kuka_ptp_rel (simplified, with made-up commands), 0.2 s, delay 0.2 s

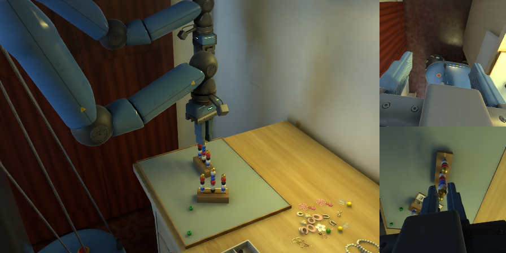R joints -11 12 98 0 -110 -100, 495 -138 120, 0 0 -100, 93 36 0, 17. L joints -1 38 70 0 -108 1, 645 204 197, 0 0 -100, 0 -100 0, 94. Torso joints 704. Base. Camera 141 -957 695, 30 80 -51, 93 -37 -3

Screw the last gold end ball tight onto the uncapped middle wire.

R: PTP_REL {A1 0.00, A2 0.09, A3 -0.17, A4 0.02, A5 -0.02, A6 -23.67}
L: PTP_REL {A1 0.00, A2 0.03, A3 -0.08, A4 0.00, A5 0.04, A6 0.00}
